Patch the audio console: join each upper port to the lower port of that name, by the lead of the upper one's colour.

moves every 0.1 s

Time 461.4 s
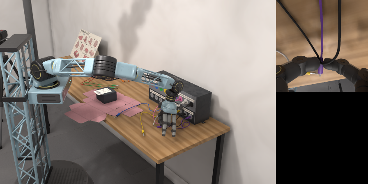C525 R540768692475596486532495405004t500484658i530609670m500511660r470598675e460657658

R494502497
R492504496
R490504496
R490504495
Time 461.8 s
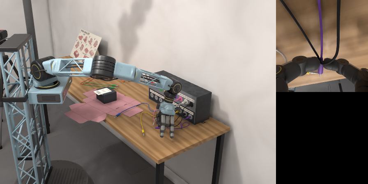C525 R537769690475596486532495405004t500484658i530609670m500511660r470598675e458656656

R492502496
R494502498
R497501499
hold
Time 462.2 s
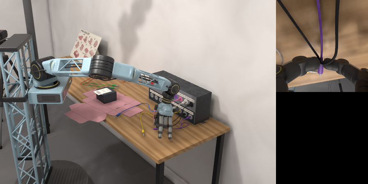C525 R535770690475596486532494405004t500484658i530609670m500511660r470598675e456656654

hold
hold
R500502500
R500506500e500506498
R499511499e500509497
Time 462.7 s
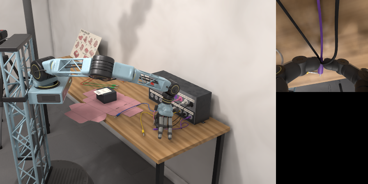C525 R535771689475596486532495405004t500484658i530609670m500511660r470598675e457657654

R498514499r500501499
R498515499t500507495i500503497m500490493r500507496
R498513500t500497499i500505496m500502498r500515491
R498509499t500491501i500514489m500511500r500523484
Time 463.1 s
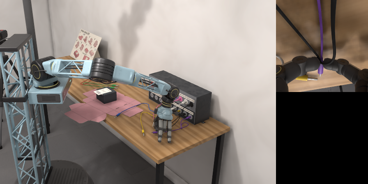C525 R534777689475596486532495405005t500484658i530608670m500512659r470604672e457660654

R499504500t500489502i500516488m500513501r500520485
Rt500490500i500514489
Rt500493499i500508492m500505500
R500500500t500495499m500501500
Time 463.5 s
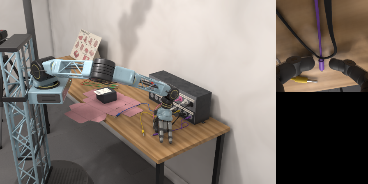C525 R534778689475596486532495405027t500473658i530623658m500524660r470623658e457660654

R499500500t500500499
R497500499t500502500i500503497
R494500498i500503497
R490500497t500502501i500503497e493498492
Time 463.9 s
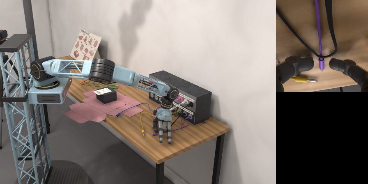C525 R533778689475596486532495405027t500473657i530620661m500524660r470624657e457660653

R488501496e491498490
R490501497i500503497
R493500498i500506495
hold
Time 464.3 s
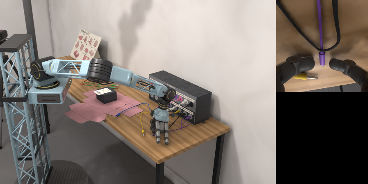C525 R529778687476596486532495405026t500474658i530619662m500524660r470624657e454659650

hold
hold
R500500500
hold
R501501500
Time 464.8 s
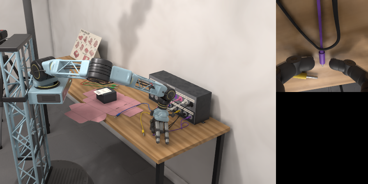C525 R528778687475596486532495405026t500474658i530624657m500524660r470624657e454659650

R503501501t500502500m500498500
R504501501t500505500m500495500
R504501500
R502501500t500504500m500495500
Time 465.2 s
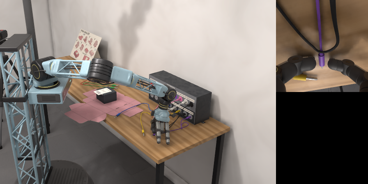C525 R530779687475596486532495405019t500477658i530624657m500520660r470624657e455659651

Rt500503500m500495500
Rt500503500m500495500
Rt500504500m500495500
Rt500504499m500495500
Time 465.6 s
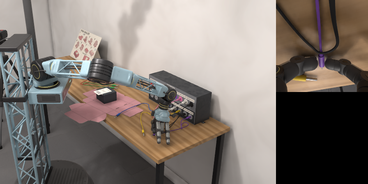C525 R530779687475596486532495405011t500481658i530624657m500515660r470624657e455659651

Rt500504499m500495500
R498498499t500504499m500495500
R495497498t500504500m500499500
R491496496500499500500t500502499m500496498
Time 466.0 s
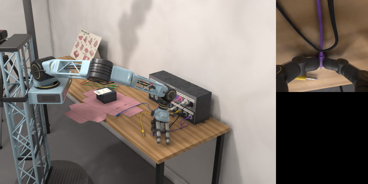C525 R529779687475596486532495405005t500483658i530624657m500511661r470624657e454659651

R488496495500498500500t500504498i500497503m500492496r500495504
R490496492500493500500t500504497i500495504m500491495r500494505e491495491
R494497490500488500500t500505497i500494505m500490495r500493506e492497492
R498498488500484500500t500506496i500495504m500490494r500493505e494498494
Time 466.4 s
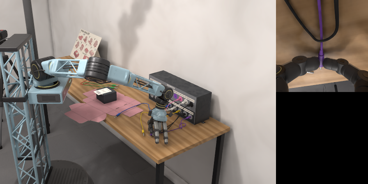C525 R526777685477596484538494408004t500484659i530621661m500511661r470620661e451656647

R500499487500482501500i500493505m500489494r500493505e495497496
R500499488500482501500t500507496i500493505m500488494r500492505e494497495
R500501487500482500500i500493505m500488493r500494504e493497494
R500500487500481500500t500508495i500493505m500487492r500494504e493497494
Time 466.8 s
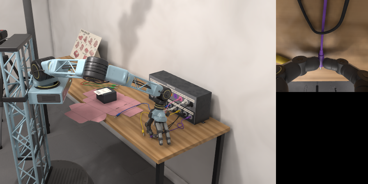C525 R525777679481596479563495422004t500484659i530613667m500511661r470610667e449655645

R500500487500481500500i500493504m500486492r500495503e492496493
R500500488500482500500t500509494i500495503m500485491r500494504e492496493
R499500488500482500500i500496502r500495503e492497493
R500501488500483500500t500510494i500494503m500484490r500495503
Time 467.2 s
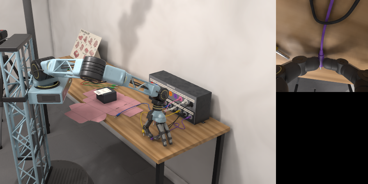C525 R526777674487596475579495439004t500484659i530606670m500511661r470605671e446654642

R500502489500485500500t500508496i500496502m500487493
R500503493500490500500t500503499i500499500m500496498r500501500
R500504497500495500500t500499500i500502499m500501500r500503498
Ri500501500
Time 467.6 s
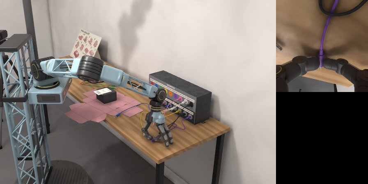C525 R526777670493596473589494455004t500484659i530605671m500511661r470603672e443653641

Rt500498500
Rt500498500i500499501m500502500
R501501501t500496500m500504500
R502497503t500494500i500505497m500508500r500507496
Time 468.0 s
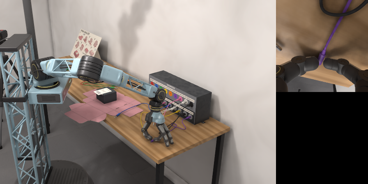C525 R526778670493596473589493455007t500482659i530607670m500512661r470605671e443653641

R503493505t500493499i500512491m500509499r500511493
R504487508t500495499i500514490r500513491e503497504
R504484510t500498499i500512490r500512491e502495504
R504486509i500507494r500509493
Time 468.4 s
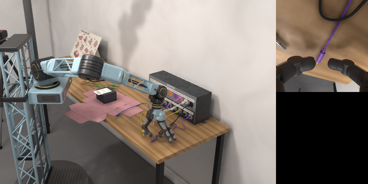C525 R527773673492596473589494455022t500476658i530621661m500521660r470617662e444651642

R503490506i500504497r500506495
R502495503r500504497
Ri500501499
hold
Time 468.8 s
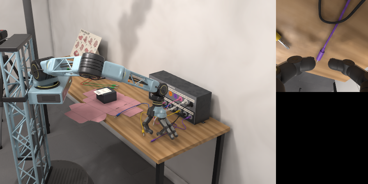C525 R528771675492596473589495455023t500476658i530624657m500522660r470625657e445650643

hold
R500500500500502500500
R500500500500504500500
R500500499500508500500
